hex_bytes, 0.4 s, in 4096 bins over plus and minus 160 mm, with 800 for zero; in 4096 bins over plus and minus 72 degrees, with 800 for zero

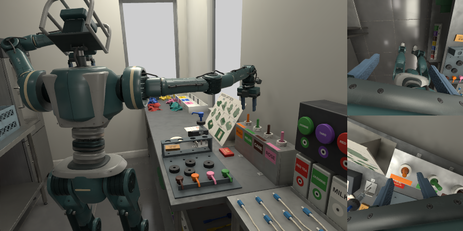R 402 331 1214, 9 99 10, 71 0 -70, 52. L -497 108 1240, 0 100 0, 100 0 -8, 110. Base. Camera 595, -1 28 96, 100 5 0

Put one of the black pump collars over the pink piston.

7FD7FF7F67FF80080687D8008008008008008000007E97FD800
